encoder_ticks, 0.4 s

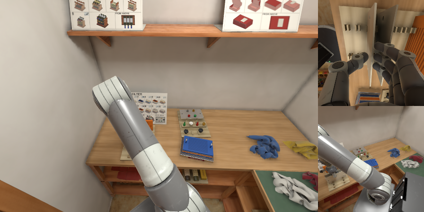R joints -9 47 -21 107 23 30 -4, 596 -92 1003, 8 -5 -100, 80 -59 9, 12, tips 0 -18 176, 30 16 178, 0 17 178, -30 16 178. Torso joints 976. Base. Head -35 41. Camera 9 109 1853, 62 -43 -66, -57 -82 0
1947,2587,1805,3264,2305,2393,2003,12,0,-18,176,30,16,178,0,17,178,-30,16,178,976,0,0,2048,1654,2517

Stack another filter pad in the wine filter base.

1949,2588,1806,3263,2304,2397,2001,2,0,-14,176,30,12,179,0,12,178,-30,11,178,975,0,0,2048,1655,2517
